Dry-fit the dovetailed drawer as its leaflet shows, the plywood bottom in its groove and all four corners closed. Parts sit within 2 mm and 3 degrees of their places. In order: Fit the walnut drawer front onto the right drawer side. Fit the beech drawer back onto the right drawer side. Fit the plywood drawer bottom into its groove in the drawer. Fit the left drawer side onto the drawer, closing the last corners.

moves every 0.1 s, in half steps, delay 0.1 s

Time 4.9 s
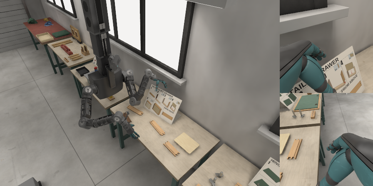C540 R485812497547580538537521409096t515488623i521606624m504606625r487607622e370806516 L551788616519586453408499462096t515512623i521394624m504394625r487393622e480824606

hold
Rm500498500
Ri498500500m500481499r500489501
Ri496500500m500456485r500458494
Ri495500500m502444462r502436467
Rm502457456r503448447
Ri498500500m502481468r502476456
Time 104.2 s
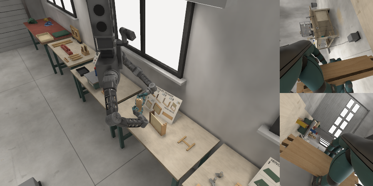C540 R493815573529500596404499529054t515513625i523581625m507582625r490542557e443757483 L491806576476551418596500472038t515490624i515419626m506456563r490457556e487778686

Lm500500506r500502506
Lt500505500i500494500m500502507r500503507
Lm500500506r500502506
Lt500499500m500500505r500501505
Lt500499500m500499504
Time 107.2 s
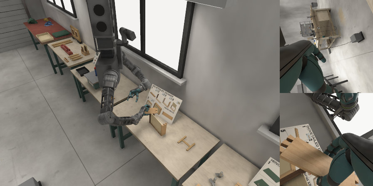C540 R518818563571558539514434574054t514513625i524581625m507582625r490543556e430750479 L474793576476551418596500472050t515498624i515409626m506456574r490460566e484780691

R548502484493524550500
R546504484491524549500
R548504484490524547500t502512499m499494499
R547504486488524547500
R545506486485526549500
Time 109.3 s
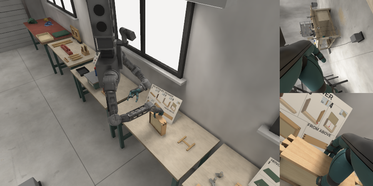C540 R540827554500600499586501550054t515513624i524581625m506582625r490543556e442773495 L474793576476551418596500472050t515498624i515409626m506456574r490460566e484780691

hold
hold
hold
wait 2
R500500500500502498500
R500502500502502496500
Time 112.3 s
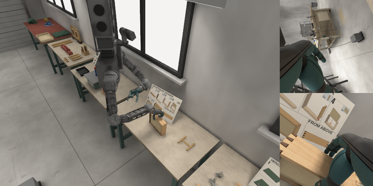C540 R540832554502600499587498549073t514503624i524591625m506591626r490540564e440775497 L474793576476551418596500472050t515498624i515409626m506456574r490460566e484780691

hold
R500494500
R500484500
R500472500
R500464500
R500456500
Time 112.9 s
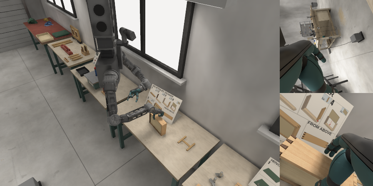C540 R540829554502600499587498549073t514503624i524591625m506591626r490540566e440774496 L474793576476551418596500472050t515498624i515409626m506456574r490460566e484780691

R496450500500500498500
R487444491501500484500e470480479
R476444480501500470500e436470470
R463450468500500458500e411454462
R459456464500500452500e401438459
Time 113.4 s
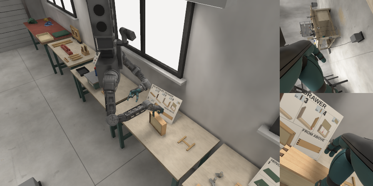C540 R538817552513599500587489549073t514503624i524591625m506591626r490540566e435769491 L474793576476551418596500472050t515498624i515409626m506456574r490460566e484780691

R459466468502498452500e398450479
R462474472502498456500e397478507
R472486479501500464500
R483494486500500474500
R493498491499500486500
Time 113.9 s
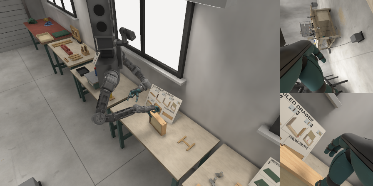C540 R530808544549587500576457549073t514503624i524591625m506591626r490540566e410761489 L474793576476551418596500472050t515498624i515409626m506456574r490460566e484780691

hold
hold
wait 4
R500500502
hold
hold
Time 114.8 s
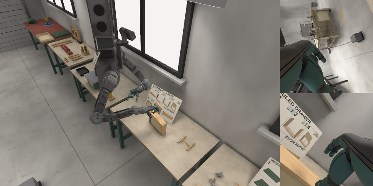C540 R529808543554584500573453549073t514503624i524591625m506591626r490540566e406762491 L474793576476551418596500472050t515498624i515409626m506456574r490460566e484780691

hold
hold
hold
hold
hold
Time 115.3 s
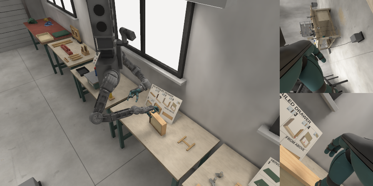C540 R529807543554584500573453549073t514503624i524591625m506591626r490540566e406762491 L474793576476551418596500472050t515498624i515409626m506456574r490460566e484780691

hold
hold
hold
hold
hold
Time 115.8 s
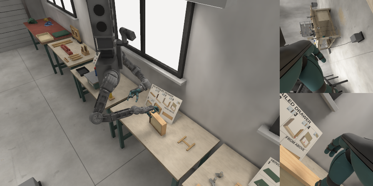C540 R529807543554584500573453549073t514503624i524591625m506591626r490540566e406762491 L474793576476551418596500472050t515498624i515409626m506456574r490460566e484780691

done
